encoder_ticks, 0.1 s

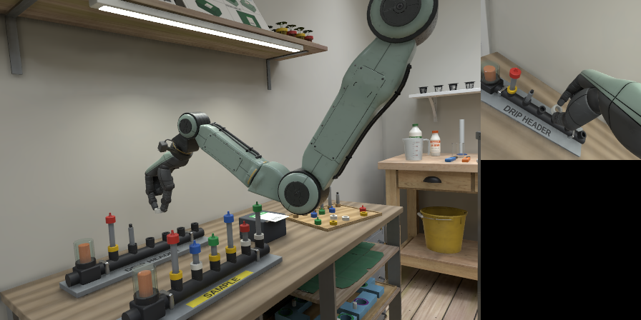R joints 6 26 100 -3 -87 11, 726 -49 166, 5 7 -100, 96 -27 3, 8, tips 20 38 149, 21 77 150, 8 53 76, -13 51 68. Torso joints 655. Base. Camera 102 762 378, 40 -91 -10, -92 -40 -6
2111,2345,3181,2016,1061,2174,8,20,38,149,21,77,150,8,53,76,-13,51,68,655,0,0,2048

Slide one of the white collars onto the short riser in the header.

2057,2383,3118,1983,1086,2220,0,21,49,146,23,66,147,8,53,76,-13,51,68,655,0,0,2048
